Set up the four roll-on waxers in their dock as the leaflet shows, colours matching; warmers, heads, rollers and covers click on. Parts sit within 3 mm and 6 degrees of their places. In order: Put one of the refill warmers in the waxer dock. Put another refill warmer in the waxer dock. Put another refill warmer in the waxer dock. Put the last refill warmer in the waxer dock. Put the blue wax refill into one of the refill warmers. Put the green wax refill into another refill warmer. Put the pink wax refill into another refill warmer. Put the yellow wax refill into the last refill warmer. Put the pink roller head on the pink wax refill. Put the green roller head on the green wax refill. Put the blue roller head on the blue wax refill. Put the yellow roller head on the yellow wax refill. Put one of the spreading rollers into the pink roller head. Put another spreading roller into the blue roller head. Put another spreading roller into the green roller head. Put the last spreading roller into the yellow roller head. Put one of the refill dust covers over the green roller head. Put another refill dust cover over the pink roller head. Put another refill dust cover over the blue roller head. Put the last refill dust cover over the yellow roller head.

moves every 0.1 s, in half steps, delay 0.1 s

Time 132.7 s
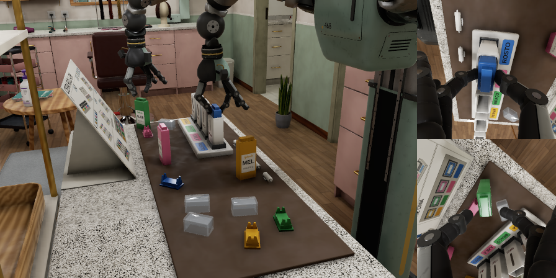C522 R440583572500600500558500581038t500471644i523600632m500527647r477603629e508490599 L503583516503600501403503475017t500518644i523413642m500484646r477422645e539481458

R505522497500498500500 Lt500501500m500500501
R503526497 Lm500499500
R502526499 L502498499
R504524499i500503497m500498500 L502496499t500500499m500500499
R504518499t500504500m500495500 Lt500503500i500498499m500498500r500498499
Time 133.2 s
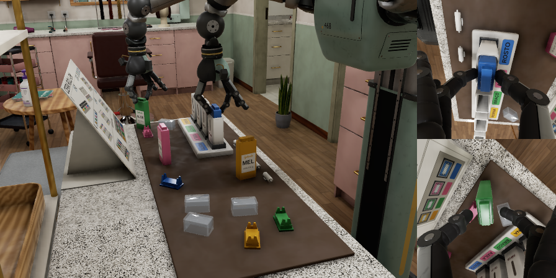C522 R441590572500600500557500582038t500471644i523600632m500527647r477603629e507493599 L503583515503600501403503475022t500520644i523414642m500481647r477422645e539481458

R502508499t500508500m500492500 Lt500508500i500493495m500493499r500491495
R502502499t500511500m500490500 Lt500510500i500494496m500491499r500486492
Rt500511501m500489500 Lt500507501i500489492m500494500r500484490
Rt500509500m500495500 Lt500502500i500489491r500485490
Rt500503499i500503497m500492497 Lr500489492
